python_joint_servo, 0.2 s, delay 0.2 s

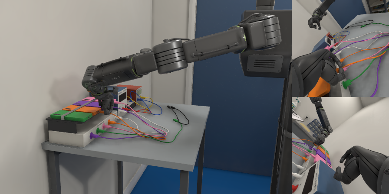R joints 64 35 -66 58 142 -49 -92, 665 -122 1029, 33 54 -77, 17 77 61, 7, tips 15 26 90, 15 53 92, 6 36 62, -9 34 55, -18 33 50. L joints 75 31 -94 44 135 -65 -88, 615 190 918, -1 -10 -100, -8 99 -10, 0, tips 14 -32 90, 16 -45 92, 6 -36 57, -8 -35 50, -18 -34 46. Torso joints 784. Base. Camera 178 1184 1255, 27 -93 -24, -96 -28 1
right.servo_j([1.122, 0.618, -1.147, 1.020, 2.482, -0.849, -1.609])
right.gripper.move(0.007)
right.move_thumb(0.015, 0.026, 0.090)
right.move_index(0.015, 0.053, 0.092)
right.move_middle(0.006, 0.036, 0.062)
right.move_ring(-0.009, 0.034, 0.055)
right.move_little(-0.018, 0.033, 0.050)
left.servo_j([1.317, 0.536, -1.648, 0.766, 2.356, -1.143, -1.542])
left.gripper.move(0.000)
left.move_thumb(0.014, -0.032, 0.090)
left.move_index(0.016, -0.045, 0.092)
left.move_middle(0.006, -0.036, 0.057)
left.move_ring(-0.008, -0.035, 0.050)
left.move_little(-0.018, -0.034, 0.046)
torso.move(0.784)
base.move(0.000, 0.000, 0.000)

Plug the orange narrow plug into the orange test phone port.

right.move_thumb(0.014, 0.026, 0.091)
right.move_index(0.014, 0.054, 0.092)
right.move_little(-0.018, 0.033, 0.049)
left.servo_j([1.314, 0.511, -1.640, 0.708, 2.370, -1.182, -1.538])
left.move_thumb(0.015, -0.035, 0.089)
left.move_index(0.017, -0.042, 0.090)
left.move_middle(0.006, -0.037, 0.056)
left.move_ring(-0.008, -0.035, 0.051)
left.move_little(-0.017, -0.034, 0.046)
